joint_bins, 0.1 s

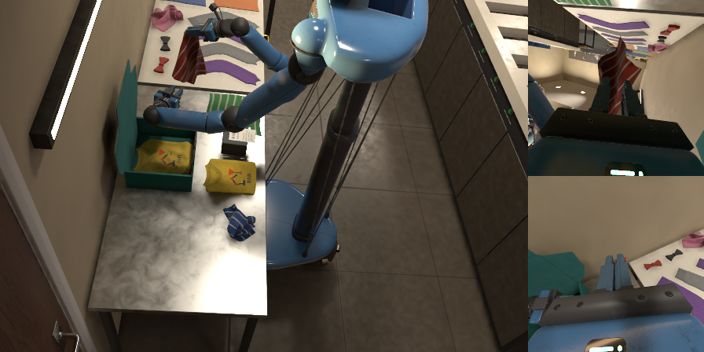R joints -18 3 132 -21 -71 -164, 576 -137 420, 91 -7 -40, -7 -100 0, 6. L joints 3 28 54 75 -95 -99, 576 25 238, -7 -97 -24, 100 -7 0, 24. Torso joints 813. Base. Camera 53 1448 1653, 4 -62 -79, -96 -23 13

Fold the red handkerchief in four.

128 128 128 128 128 128 9 128 128 128 128 128 128 64 128 128 128 128
